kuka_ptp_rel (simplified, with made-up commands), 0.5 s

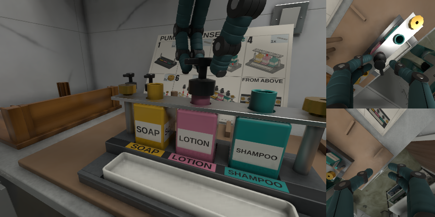R joints 111 81 -83 102 110 -92 111, 456 -288 186, 1 0 -100, 41 -91 0, 33, tips 0 -26 145, 12 24 146, -12 24 147. L joints 118 36 -79 97 -70 87 -74, 393 -32 167, 0 0 -100, -94 -34 0, 37, tips 0 28 145, 12 -27 146, -12 -27 146. Torso joints 470. Base. Head 4 17. Camera 201 6 166, 95 6 -30, 6 -100 0

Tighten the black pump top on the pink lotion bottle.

L: PTP_REL {A1 8.53, A2 1.12, A3 -6.96, A4 -2.62, A5 8.16, A6 -3.12, A7 55.68}
L: GRIP(37.6)
